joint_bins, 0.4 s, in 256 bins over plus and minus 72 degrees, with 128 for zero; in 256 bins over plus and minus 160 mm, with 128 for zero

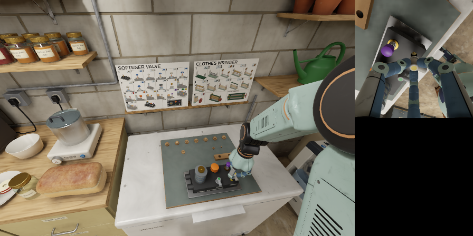R joints 17 12 127 4 34 159, 344 -106 116, 0 0 -100, -100 -2 0, 14, tips 0 -14 146, 13 7 146, -13 8 146. Torso joints 291. Base. Camera 56 197 704, 77 -12 -63, -15 -99 0

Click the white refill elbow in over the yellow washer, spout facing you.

128 130 129 128 125 128 0 128 128 128 128 128 128 128 128 128 128 128 128 128
